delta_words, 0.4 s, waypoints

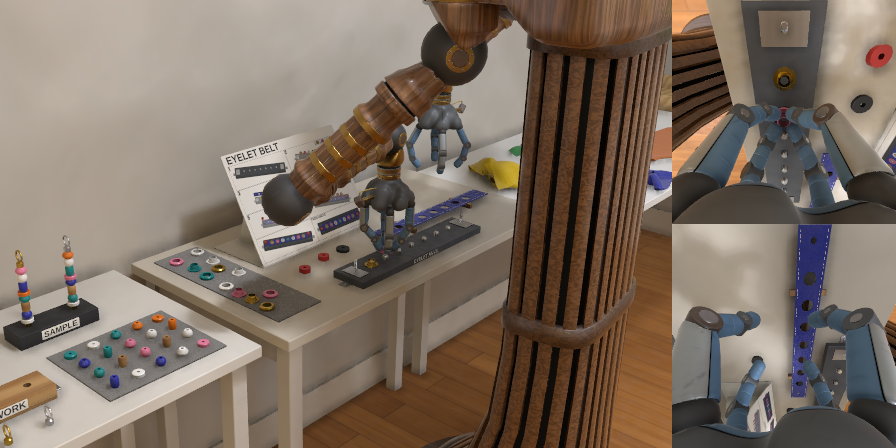R 309 804 2477, 0 100 0, 3 0 -100, 96, tips 0 -58 179, 58 0 178, 0 58 178, -58 0 178. L 137 881 2039, 0 100 0, -100 0 -4, 16, tips 0 17 179, 19 -1 179, -1 -18 180, -19 0 180. Base. Camera 942, 0 38 93, 100 -1 0

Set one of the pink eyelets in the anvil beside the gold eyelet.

R right 0 close 1t500500500m500500500r500500500 L down 4 tipaway 0 close 15t500494497i492500496m501509495r508500495 B500500500
